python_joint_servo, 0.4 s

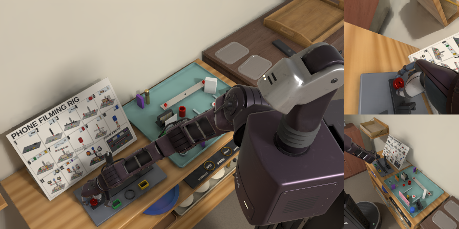R joints 22 28 -34 59 10 -39 44, 526 -279 36, -1 -1 -100, 96 -28 -1, 7, tips 5 26 105, 24 53 105, 6 38 58, -8 35 52, -18 35 47. Torso joints 832. Base. Camera 340 337 1184, -11 -64 -76, -98 18 -1
arm.servo_j([0.384, 0.480, -0.592, 1.027, 0.179, -0.676, 0.770])
arm.gripper.move(0.007)
arm.move_thumb(0.005, 0.026, 0.105)
arm.move_index(0.024, 0.053, 0.105)
arm.move_middle(0.006, 0.038, 0.058)
arm.move_ring(-0.008, 0.035, 0.052)
arm.move_little(-0.018, 0.035, 0.047)
torso.move(0.832)
base.move(0.000, 0.000, 0.000)

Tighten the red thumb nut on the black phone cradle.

arm.servo_j([0.384, 0.480, -0.592, 1.027, 0.178, -0.678, 0.771])
arm.gripper.move(0.000)
arm.move_thumb(0.018, 0.038, 0.101)
arm.move_index(0.014, 0.042, 0.102)
arm.move_ring(-0.008, 0.035, 0.051)
